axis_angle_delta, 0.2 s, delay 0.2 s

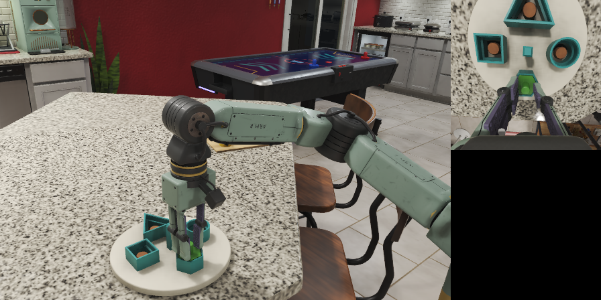R 668 -282 67, 0 0 -100, -93 -37 0, 28. Base. Camera 831 313 514, -33 -86 -38, -94 35 2

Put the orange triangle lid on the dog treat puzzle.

position: 0.0 -0.3 6.3; rotation: -0.05 0.02 -1.00 3.1; gripper: 3.4
base: 0.0 0.0 0.0
